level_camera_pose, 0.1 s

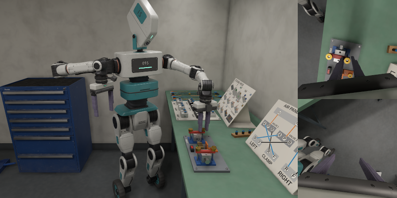R -257 394 1069, 0 100 0, -58 0 -81, 100. L 307 513 1075, -1 100 0, 94 1 33, 31. Base. Camera 602, 0 29 96, 100 2 0
R436598517500600500442500419100 L577628519499600500594501533031 B500500500

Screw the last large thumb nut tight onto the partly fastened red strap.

L577628519499600500567501574031
